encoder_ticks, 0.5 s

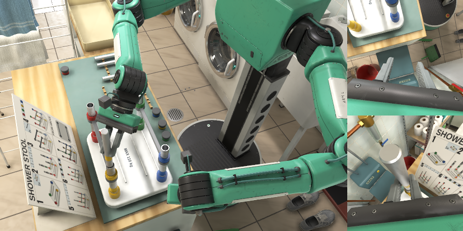R joints 81 4 -80 71 -127 57 -142, 767 151 1163, 59 40 -70, 56 -83 0, 18. L joints 85 52 -89 77 106 -91 -101, 642 364 1098, -19 -26 -95, -81 58 0, 50. Torso joints 778. Base. Camera 921 592 1906, -41 -48 -78, -82 56 8
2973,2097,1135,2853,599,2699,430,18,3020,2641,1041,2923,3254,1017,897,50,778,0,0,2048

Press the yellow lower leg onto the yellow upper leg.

2936,2095,1126,2844,566,2673,434,0,3020,2641,1041,2923,3254,1016,897,50,777,0,0,2048
